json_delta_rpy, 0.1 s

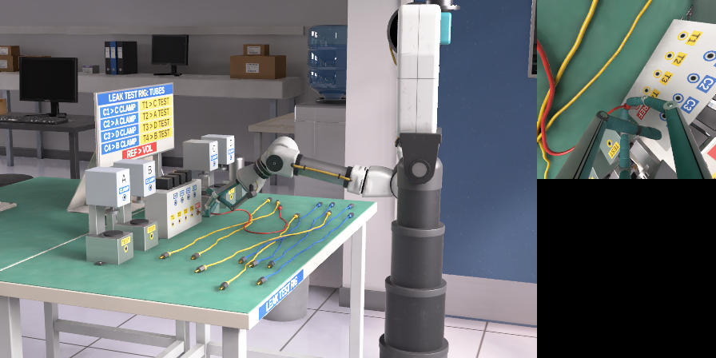R 598 -355 36, 75 -11 -65, 64 -9 76, 36, tips 0 53 154, 10 0 197, -10 1 197. Base. Camera -22 1854 562, 20 -96 -18, -98 -20 0

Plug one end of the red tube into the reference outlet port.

{"arm": {"position": {"x": 1.2, "y": -0.3, "z": 0.3}, "grip": 0.12}}
